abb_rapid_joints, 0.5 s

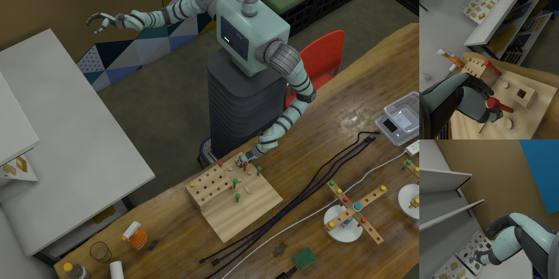R joints 24 44 0 120 134 99 -88, 525 -428 579, 97 -4 -23, -1 -99 15, 42, tips 13 12 104, 18 67 105, 3 67 105. L joints -30 12 7 110 53 -59 -20, 239 321 93, 0 0 -100, -96 28 0, 31, tips 12 -17 105, 18 -61 105, 3 -61 106. Torso joints 426. Base. Camera 849 931 1809, -28 -41 -87, -80 60 -3
T_ROB_R: MoveAbsJ [23.9,44.0,-0.1,120.3,134.4,98.7,-87.8], vmax, fine, tool0;
T_ROB_R: g_MoveTo 42.1;
T_ROB_R: Set_thumb [12.8,12.1,104.3];
T_ROB_R: Set_index [17.5,66.5,105.1];
T_ROB_R: Set_middle [3.5,67.2,104.8];
T_ROB_L: MoveAbsJ [-29.9,12.3,7.1,110.3,53.4,-59.4,-20.2], vmax, fine, tool0;
T_ROB_L: g_MoveTo 30.9;
T_ROB_L: Set_thumb [12.4,-17.5,104.8];
T_ROB_L: Set_index [17.7,-60.9,105.4];
T_ROB_L: Set_middle [3.2,-61.0,105.6];
Set_torso [426.5];
Set_base [0.0,0.0,0.0];

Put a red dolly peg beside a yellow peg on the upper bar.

T_ROB_R: g_MoveTo 42.4;
T_ROB_R: Set_index [17.5,66.3,105.0];
T_ROB_R: Set_middle [3.4,67.0,104.7];
T_ROB_L: MoveAbsJ [-29.9,12.2,7.0,110.0,53.2,-59.1,-20.4], vmax, fine, tool0;
T_ROB_L: g_MoveTo 14.0;
T_ROB_L: Set_thumb [12.4,-24.5,104.8];
T_ROB_L: Set_index [17.7,-52.4,105.4];
T_ROB_L: Set_middle [3.2,-52.5,105.6];
Set_base [0.0,0.1,0.0];
